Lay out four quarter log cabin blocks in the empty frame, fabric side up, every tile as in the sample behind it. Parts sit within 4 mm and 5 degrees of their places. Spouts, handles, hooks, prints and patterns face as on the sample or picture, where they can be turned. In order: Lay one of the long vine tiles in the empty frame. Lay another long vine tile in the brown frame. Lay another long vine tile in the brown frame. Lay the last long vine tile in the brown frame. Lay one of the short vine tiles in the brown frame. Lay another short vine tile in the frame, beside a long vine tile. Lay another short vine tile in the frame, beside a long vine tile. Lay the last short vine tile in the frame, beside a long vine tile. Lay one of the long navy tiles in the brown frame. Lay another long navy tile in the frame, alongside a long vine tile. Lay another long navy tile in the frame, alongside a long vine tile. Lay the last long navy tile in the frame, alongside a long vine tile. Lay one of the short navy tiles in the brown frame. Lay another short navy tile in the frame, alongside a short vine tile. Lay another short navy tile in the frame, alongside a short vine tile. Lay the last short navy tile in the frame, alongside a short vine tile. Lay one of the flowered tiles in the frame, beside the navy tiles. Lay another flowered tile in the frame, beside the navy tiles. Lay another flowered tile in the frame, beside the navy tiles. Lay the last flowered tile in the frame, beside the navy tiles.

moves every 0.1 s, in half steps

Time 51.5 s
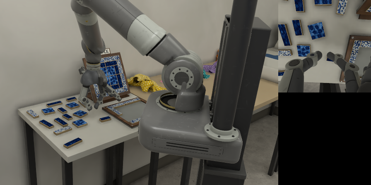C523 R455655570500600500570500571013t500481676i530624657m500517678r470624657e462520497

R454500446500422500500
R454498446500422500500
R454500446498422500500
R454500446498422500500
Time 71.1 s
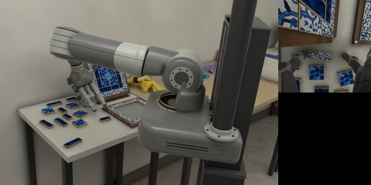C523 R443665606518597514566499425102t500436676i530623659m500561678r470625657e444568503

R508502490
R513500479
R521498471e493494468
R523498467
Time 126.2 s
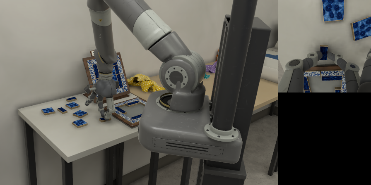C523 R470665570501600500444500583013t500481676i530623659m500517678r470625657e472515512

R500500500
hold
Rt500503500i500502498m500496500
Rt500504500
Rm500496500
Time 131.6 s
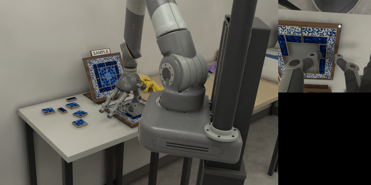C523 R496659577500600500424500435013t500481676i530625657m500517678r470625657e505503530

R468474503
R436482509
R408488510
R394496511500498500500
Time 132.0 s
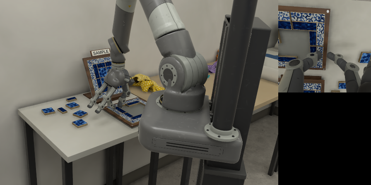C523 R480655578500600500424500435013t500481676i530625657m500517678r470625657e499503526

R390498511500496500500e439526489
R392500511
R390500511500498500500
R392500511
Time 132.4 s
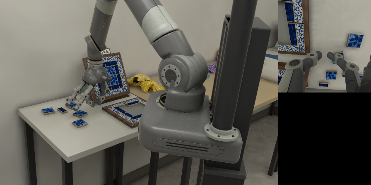C523 R455655581501600500426500433013t500481676i530625657m500517678r470625657e486510524

R392500511500498502500
R392500511
R392502513500498502500
R396514511e448556498
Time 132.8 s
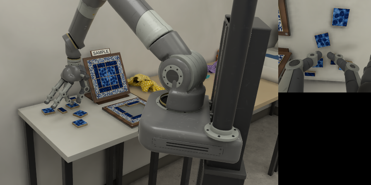C523 R431655584500600499426500432013t500481676i530625657m500517678r470625657e476519524

R406528510502498500500e450562500
R430534507e464554506
R460534506500498502500e478538509
R484528503
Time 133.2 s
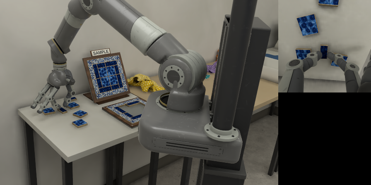C523 R418662585501600500427500432013t500481676i530625657m500517678r470625657e467532525

R498520502
R502510500
hold
R500500500
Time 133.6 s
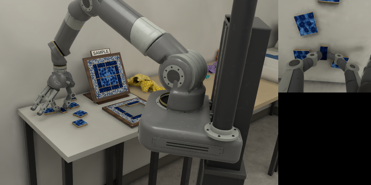C523 R418665585500600500427500431013t500481676i530625657m500517678r470625657e466533526

hold
Rt500504500m500496500
Rt500505500m500495500
hold
Rt500505500m500495500
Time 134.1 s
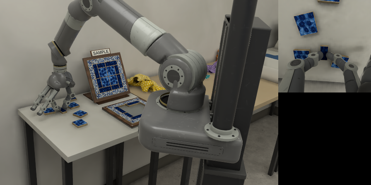C523 R418664585500600500427500431008t500483676i530625657m500514678r470625657e466533526

Rt500505500m500495500
Rt500505500m500498500
Rt500502500
Rt500503498i500498502m500494497r500498502
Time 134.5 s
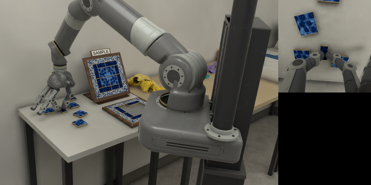C523 R418664585500600500427500431002t500487676i530625657m500512679r470625657e466533526

R500500500t500503498i500493506m500493497r500493506
R500490500
R502476500i500493506r500492506
R516470501i500493505r500492506
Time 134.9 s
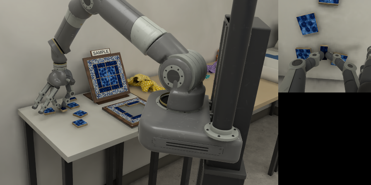C523 R418662585500600500427500431002t500487676i530618662m500512678r470618662e467531525

R536474506r500492506
R567480517500502500500i500497502r500492505
R595488524i500495503r500494504
R609494527500502500500
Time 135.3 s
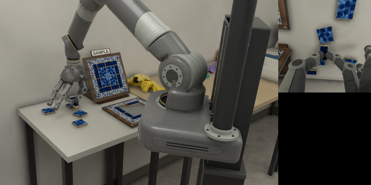C523 R435657589500600500427500432002t500487676i530611667m500512678r470608669e474523527

R611498527
R611500527500502498500i500496502r500498501e547474520
R613498527e547478520
R613498527500502500500e549480522
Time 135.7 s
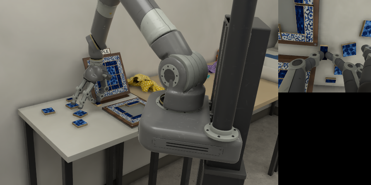C523 R460657595500600500426500433002t500487676i530606670m500512678r470606670e486517532

R613500527
R613500527500502498500
R611500527
R611500527500502500500
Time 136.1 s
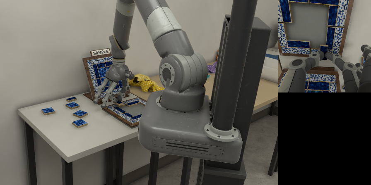C523 R486657601500600500425500434002t500487676i530606670m500512678r470606670e498513537

R613500525500504500500
R607500525
R597500522
R571500517
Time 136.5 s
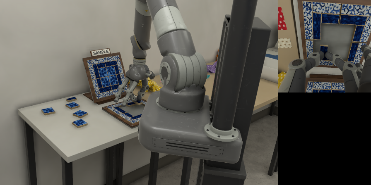C523 R509657606500600500424500435002t500487676i530606670m500512678r470606670e511512543

R542502510500502498500e512504509
R516502503e500504504
Re498502500
R502498500500500500500
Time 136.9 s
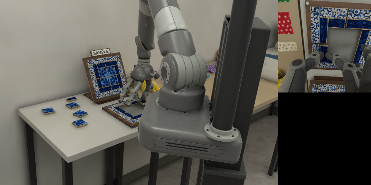C523 R512657607500600500424500436002t500487676i530606670m500512678r470606670e513512544

hold
hold
R498506502
R500510502
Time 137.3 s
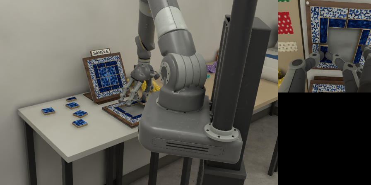C523 R512658608500600500424500436002t500487676i530606670m500512678r470606670e514513544

R500516502
R500518500
R500516498
R500512500
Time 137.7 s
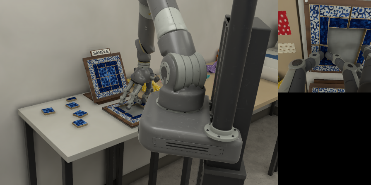C523 R512662608500600500424500436002t500487676i530606670m500512678r470606670e513515546

R500506504
R500502508
R500500506
hold
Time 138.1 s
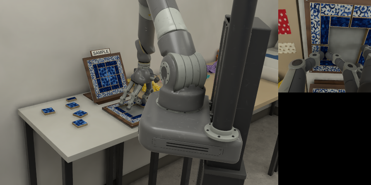C523 R513662609500600500424500436002t500487676i530606670m500512678r470606670e513516547

hold
Rt500502499i500502499m500494498r500502499
Rt500499499i500509495m500498498r500509494
Rt500495500i500513491m500503499r500514490
Rt500494500i500514489m500505499r500515489
Ri500511491m500505500r500511492
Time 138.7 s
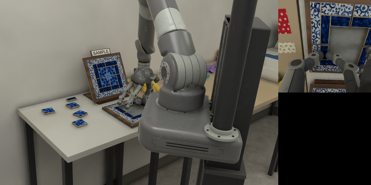C523 R512662609500600500424500436007t500484675i530618663m500514677r470618662e513516547

Rr500507495
R500492500
R500478500
R500476500
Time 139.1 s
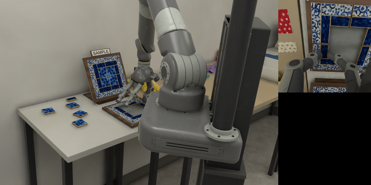C523 R513661609500600500424500436013t500481676i530625657m500517678r470624658e514515546

R500488498
hold
hold
hold
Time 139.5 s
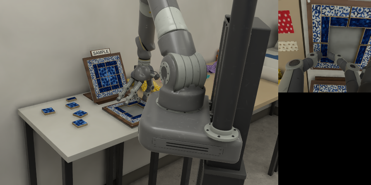C523 R513659609500600500424500436013t500481676i530625657m500517678r470623658e514514545

R484500499502500502500t500491500m500509500
R462500494t500482500m500517500e480498491
R429498475502498504500t500475500m500524500e465492480
R402498456504498506500t500472500m500527500
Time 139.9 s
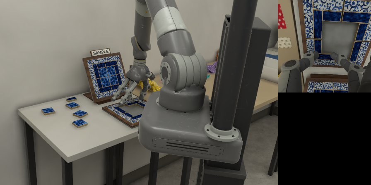C523 R504658607498600501424499435041t500467676i530625657m500531678r470623658e510513543

R395498441506500504500t500471500m500528500
R397500428506500504500t500470500m500529500
R398500422504500506500t500476500m500524500
R404500418504500504500t500483500
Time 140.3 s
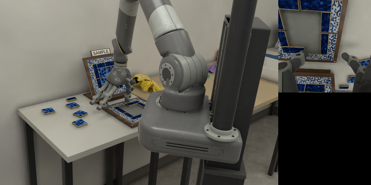C523 R480658591495600506424500435106t500435677i530625657m500565678r470623658e500508533

R406498418504498504500t500491499
R402500418504498506500
R397500426504500506500
R393500441504498506500e444504448
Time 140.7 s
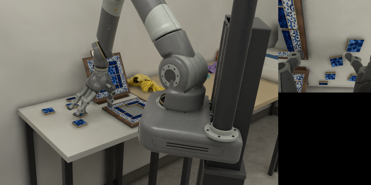C523 R458658574491599510424500435121t500428676i530625657m500571678r470623658e490506521

R387500475504498506500e444518462
R387498515504500506500t500499500
R402500556504500506500
R418500590504498506500
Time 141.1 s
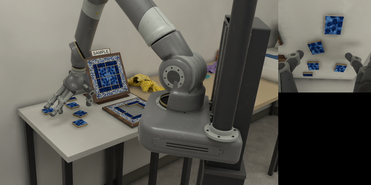C523 R434658576488598513424499435122t500427676i530625657m500571678r470623658e478513517

R435500609504498504500
R447498614504500504500
R455498612
R463500604502500504500e490562550
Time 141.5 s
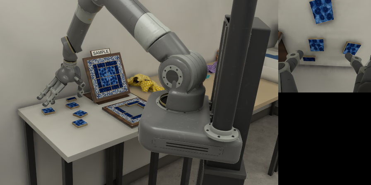C523 R422658597486598515425499434122t500426676i530625657m500571678r470623658e473526528

R475500579e498546536
R488500549502500504500e501528522
R497498522
hold
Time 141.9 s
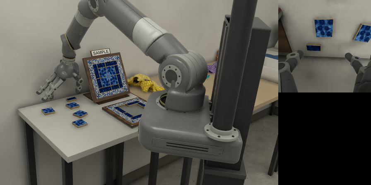C523 R416658612484598515425498434122t500426676i530625657m500571678r470623658e472534533

hold
hold
R500516500502498500500
R500530500
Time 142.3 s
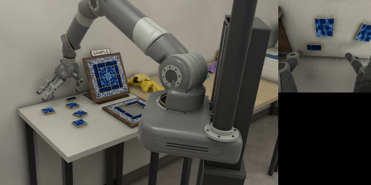C523 R417659612484597516425499434122t500426676i530625657m500571678r470623658e472535534

R500532500
R500526500
R500518498
R500512498
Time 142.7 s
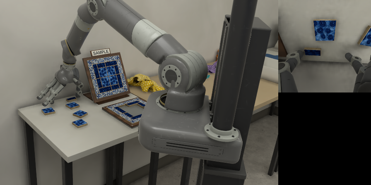C523 R417665612484597516425499434122t500426676i530625657m500571678r470623658e471538535

R496506496
R492500492
R483498487
R479500483
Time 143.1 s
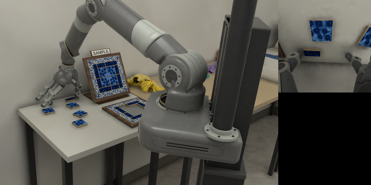C523 R415666611484597516425499434122t500426676i530625657m500571678r470623658e470539534

R483500483
R487498489
R494494496
R500490500
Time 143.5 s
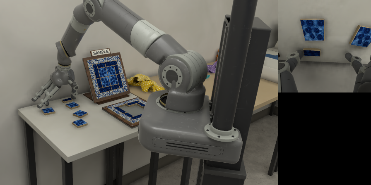C523 R412665608484597516425499434122t500426676i530625657m500571678r470623658e469539532

R500478500
R500472500
R500482498
R500494500
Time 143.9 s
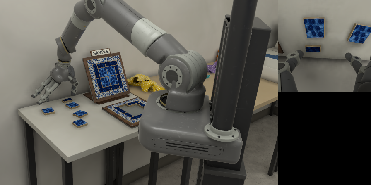C523 R412661608484597516425499434122t500426676i530625657m500571678r470623658e469536531

hold
hold
R504498500t500505500m500496500
R504498502t500513500m500488500
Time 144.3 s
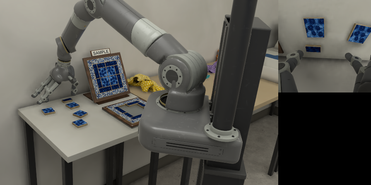C523 R412661608484597516425499434121t500427676i530625657m500571678r470623658e470535531

R506496506
R510494508m500488500
R512492509t500505500m500488500
R510492510t500504500m500488500
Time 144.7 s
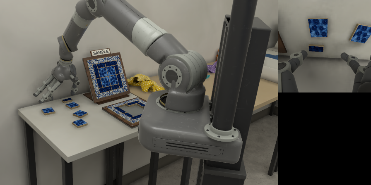C523 R414659609484597516425499434095t500438676i530625657m500556678r470623658e471535532

R510492510502500500500t500506500m500488500
R510492510t500508500m500488500
R512492509t500509500m500488500
R512492509t500509500m500488500
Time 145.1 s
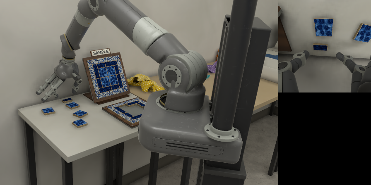C523 R416658611484597517425499434077t500444676i530625657m500544678r470623658e472533533

R510492510500500498500t500511500m500488500
R510494508t500512500m500494500
R506496506t500512500m500495500
R504496504t500512500m500496500
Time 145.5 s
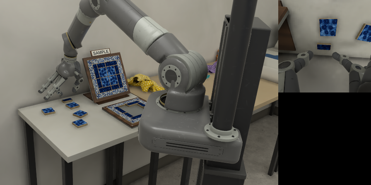C523 R418656613485597517425500433052t500457676i530625657m500532678r470623658e473533534

Rt500512500
Rt500502500i500499501m500494499r500501499
Rt500507498i500494505m500486496r500498501
Rt500502500i500499500m500498500r500501498
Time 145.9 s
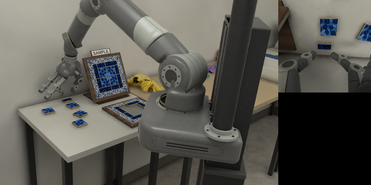C523 R419656614485597517425500433037t500465676i530624658m500525677r470622659e473533534

R500504500t500508498i500497503m500492498r500500499
R498516498500502500500t500499501i500503497m500506502r500505495
R496530498t500501500m500506501r500508493
R496532498498502500500t500500501
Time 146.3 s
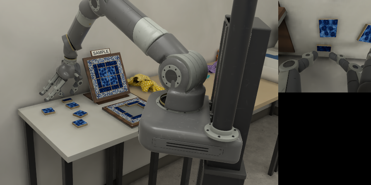C523 R418660613485597517425500434033t500468675i530622660m500524677r470619662e472535534

R498526500i500503497r500505496
R500518500500500500500i500503497r500502498
R500512500i500503497
hold
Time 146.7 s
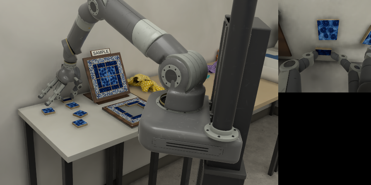C523 R418664613485597517424500435036t500469676i530619662m500528678r470624657e472538536

Ri500503497
Ri500503497
Ri500503497
Rt500504500i500508493m500497500
Rt500505500m500496500
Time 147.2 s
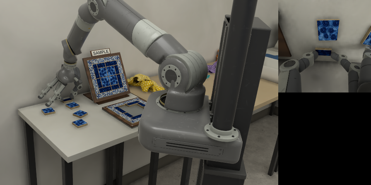C523 R418664613485597517424500435036t500469676i530616665m500528678r470625657e472538536

hold
Rt500505500m500496500
Rt500505500m500501500
hold
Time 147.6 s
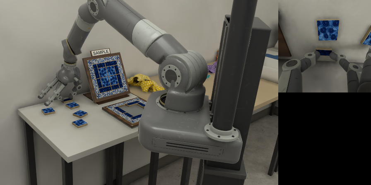C523 R418664613485597517424500435026t500475676i530621660m500525678r470625657e472538536

Rt500501500m500498500
Rt500501499i500501499m500495499r500496504
R500498498i500499501r500494505
R500488500i500498501r500494505
